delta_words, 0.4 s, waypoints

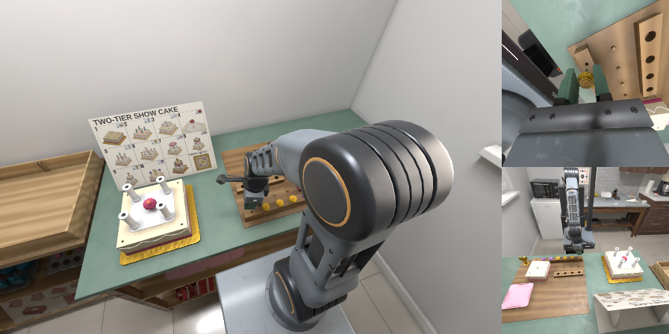R -4 567 344, -14 99 -1, -5 0 100, 27. Base. Camera 682, 0 75 66, 100 0 0

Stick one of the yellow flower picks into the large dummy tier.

R left 45 up 109 away 26 cw 4 close 5
